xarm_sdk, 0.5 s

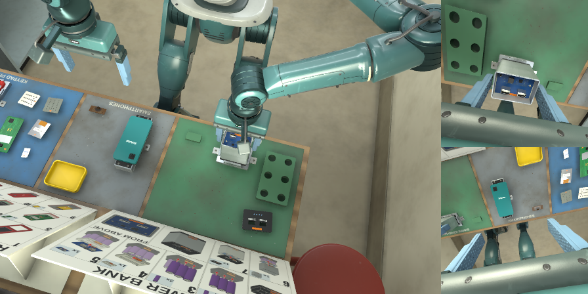R 406 -131 252, 0 0 -100, 0 -100 0, 110. L 394 163 89, 0 -2 -100, 0 -100 2, 74. Base. Camera 774 196 815, -44 -8 -90, -26 97 4
right.set_servo_cartesian([406.4, -131.3, 251.9, 180.0, 0.0, 0.0])
right.set_gripper_position(850)
left.set_servo_cartesian([394.3, 162.8, 88.9, 179.0, -0.3, -0.2])
left.set_gripper_position(568)
base.move(0.0, 0.0, 0.0)

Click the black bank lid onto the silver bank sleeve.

right.set_servo_cartesian([406.3, -131.3, 251.9, 180.0, 0.0, 0.0])
left.set_servo_cartesian([417.1, 177.1, 116.9, 178.9, -0.4, 13.7])
base.move(-0.2, 0.2, 0.0)
